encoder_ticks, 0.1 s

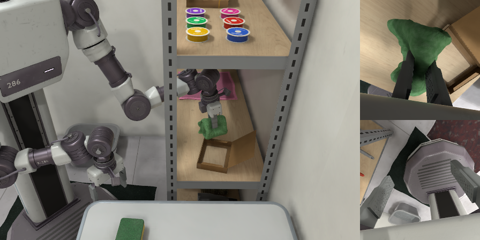R joints 6 -3 -54 100 11 -107 44, 309 69 29, 0 0 -100, 0 -100 0, 104. L joints 20 9 62 93 -51 -107 46, 385 542 86, 9 15 -98, 86 -51 0, 19. Torso joints 649. Camera 963 -310 872, -53 60 -60, 74 67 1
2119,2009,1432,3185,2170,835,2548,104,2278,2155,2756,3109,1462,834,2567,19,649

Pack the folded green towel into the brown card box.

2119,2009,1432,3184,2170,835,2548,104,2319,2130,2749,3087,1404,833,2423,10,649
